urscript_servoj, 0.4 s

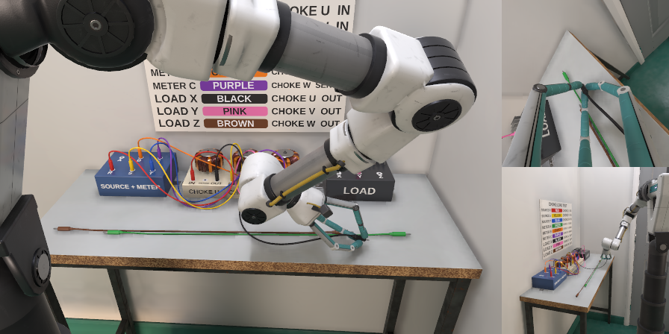R joints 15 75 -77 115 16 -94 -21, 259 -611 30, -3 -76 -64, 3 64 -77, 6, tips 0 -14 199, 5 3 198, -7 3 199. Torso joints 543. Base. Camera -383 -293 616, 86 -10 -50, -14 -99 -3
servoj([0.2598, 1.3089, -1.3456, 2.0021, 0.2836, -1.6430, -0.3691])
rq_move(246)
set_thumb([0.000, -0.014, 0.199])
set_index([0.005, 0.003, 0.198])
set_middle([-0.007, 0.003, 0.199])
set_torso([0.543])
set_base([0.000, 0.000, 0.0000])

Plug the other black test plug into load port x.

servoj([0.3401, 1.3854, -1.2310, 2.0738, 0.5440, -1.6685, -0.3970])
rq_move(255)
set_thumb([0.000, -0.007, 0.197])
set_index([-0.002, -0.001, 0.195])
set_middle([0.003, -0.006, 0.194])
set_base([0.000, 0.000, -0.0001])
